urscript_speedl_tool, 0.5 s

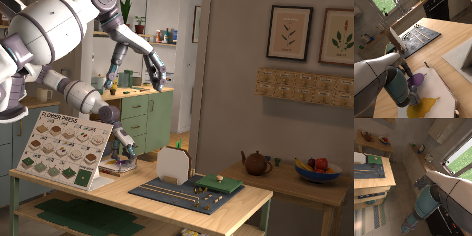R -112 155 1305, 1 100 -1, 94 -1 33, 119, tips 21 -14 152, 30 130 154, 6 130 155. L -210 645 2160, 0 100 0, -88 0 48, 19, tips 25 -30 133, 26 -85 135, 9 -55 82. Base. Camera 687, 2 18 98, 100 -8 0

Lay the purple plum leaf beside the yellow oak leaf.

speedl(in_tool([0.000, 0.000, 0.000, 0.00, 0.00, 0.00]), a=5) # right
rq_move(0) # right
set_thumb([0.000, 0.000, 0.000]) # right
set_index([0.000, 0.000, 0.000]) # right
set_middle([0.000, 0.000, 0.000]) # right
speedl(in_tool([-0.003, 0.001, 0.026, 0.00, 0.00, -0.02]), a=5) # left
rq_move(222) # left
set_thumb([0.000, 0.000, 0.000]) # left
set_index([0.000, 0.000, 0.000]) # left
set_middle([0.000, 0.000, 0.000]) # left
set_base([0.000, 0.000, 0.000])
